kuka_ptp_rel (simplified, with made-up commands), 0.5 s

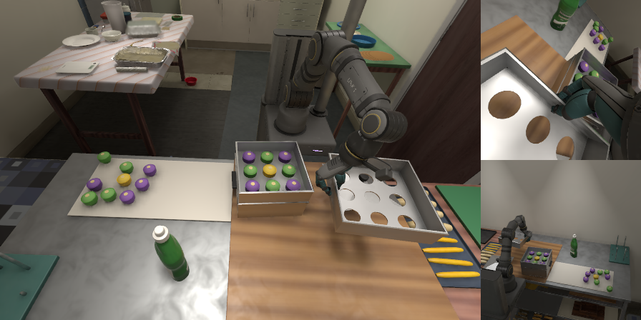R joints -1 24 9 79 -19 82 111, 512 23 1077, 6 35 -93, -14 -92 -36, 0, tips 13 34 104, 20 44 106, 5 45 105. Torso joints 581. Base. Camera 864 -237 1554, -69 2 -73, -2 100 4

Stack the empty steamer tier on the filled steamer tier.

PTP_REL {A1 9.52, A2 -9.92, A3 -4.13, A4 10.11, A5 1.93, A6 -5.20, A7 -17.52}
